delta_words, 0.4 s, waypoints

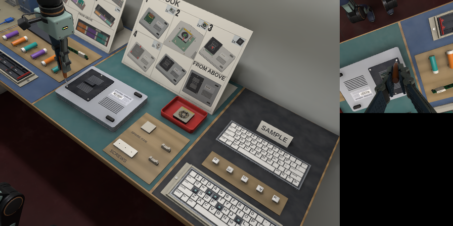R -282 618 758, 1 100 -2, -76 2 65, 11. Base. Camera 739, 7 73 68, 100 -9 0

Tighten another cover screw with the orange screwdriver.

R down 4 tipaway 0 close 5 B500500500
